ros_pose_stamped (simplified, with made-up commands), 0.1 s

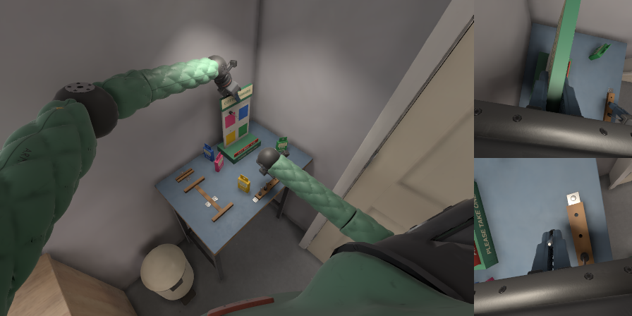R 652 -416 862, 31 -27 -91, -91 -35 -20, 4. L 937 -365 1105, 17 -46 -87, -94 -34 0, 15. Base. Head -23 49. Camera 133 -36 1693, 60 -25 -76, -39 -92 0
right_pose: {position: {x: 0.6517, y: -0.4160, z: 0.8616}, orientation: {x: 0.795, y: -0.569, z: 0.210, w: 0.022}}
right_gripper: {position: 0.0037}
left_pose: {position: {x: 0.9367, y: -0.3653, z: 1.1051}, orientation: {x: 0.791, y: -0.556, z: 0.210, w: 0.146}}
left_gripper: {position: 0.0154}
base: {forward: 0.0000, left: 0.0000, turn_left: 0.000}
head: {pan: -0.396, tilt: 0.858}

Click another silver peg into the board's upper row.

right_pose: {position: {x: 0.6842, y: -0.4180, z: 0.8831}, orientation: {x: 0.772, y: -0.575, z: 0.269, w: -0.035}}
right_gripper: {position: 0.0000}
left_pose: {position: {x: 0.9367, y: -0.3658, z: 1.0971}, orientation: {x: 0.792, y: -0.556, z: 0.208, w: 0.146}}
left_gripper: {position: 0.0000}
base: {forward: -0.0001, left: 0.0000, turn_left: 0.000}
